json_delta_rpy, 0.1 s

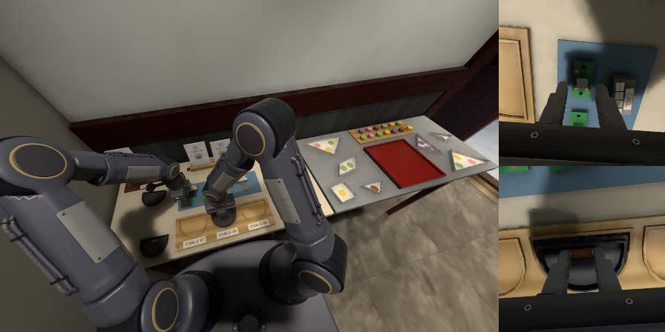R 338 18 28, 1 0 -100, -1 -100 0, 27. L 445 167 47, 0 0 -100, 100 0 0, 33. Base. Camera 44 -19 728, 58 -16 -80, -26 -97 0

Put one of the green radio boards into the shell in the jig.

{"right": {"position": {"x": -0.3, "y": -0.9, "z": -0.5}, "grip": 0.00}, "left": {"position": {"x": 0.0, "y": -0.1, "z": -1.3}, "grip": 0.24}}
